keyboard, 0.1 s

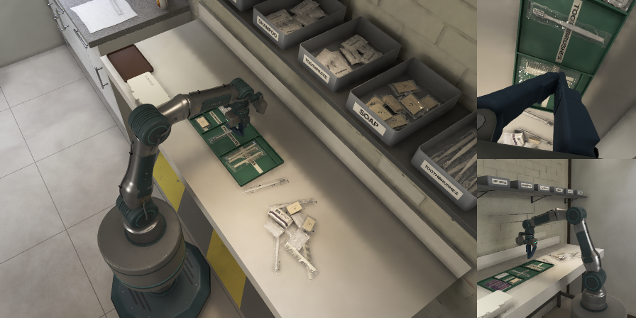R 10 1319 1072, 0 100 2, 82 -1 57, 0. Base. Camera 1422, 0 81 58, 100 0 0

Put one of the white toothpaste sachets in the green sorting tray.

> d7 r1 s25
